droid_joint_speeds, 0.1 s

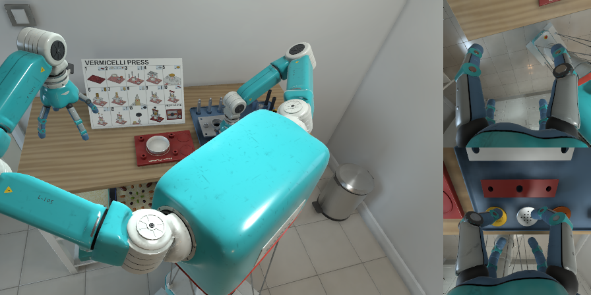R joints 74 81 -101 134 -110 61 60, 300 -323 78, 0 0 -100, -98 -22 0, 64, tips 0 -40 123, 38 0 123, 0 38 123, -38 0 123. L joints 98 57 -60 93 -72 109 -28, 449 207 410, 0 0 -100, 0 -100 0, 126, tips 0 73 123, 73 0 123, 0 -73 123, -73 0 123. Torso joints 483. Base. Camera -186 401 973, 39 -56 -73, -73 -67 12

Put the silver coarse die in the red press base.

[-0.21, 0.11, -0.08, 0.02, -0.25, -0.13, -0.02, 0.48, 0.000, 0.000, 0.000, 0.000, 0.000, 0.000, 0.000, 0.000, 0.000, 0.000, 0.000, 0.000, 0.01, -0.01, 0.00, -0.02, 0.00, 0.01, 0.00, 0.00, 0.000, 0.000, 0.000, 0.000, 0.000, 0.000, 0.000, 0.000, 0.000, 0.000, 0.000, 0.000, -0.003, 0.000, 0.000, 0.00]
